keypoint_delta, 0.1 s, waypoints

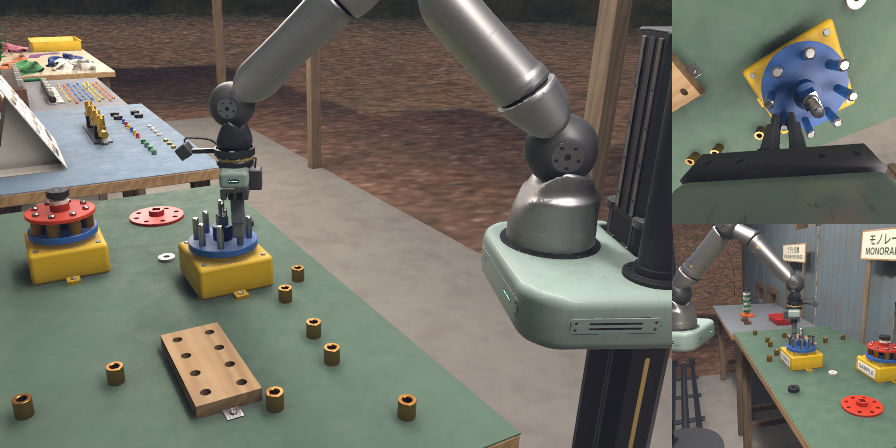R -175 414 1078, 0 100 0, -7 0 100, 10. Base. Camera 527, 0 35 94, 100 0 0

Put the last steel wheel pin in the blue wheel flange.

R500500500501500488499500512 B500500500
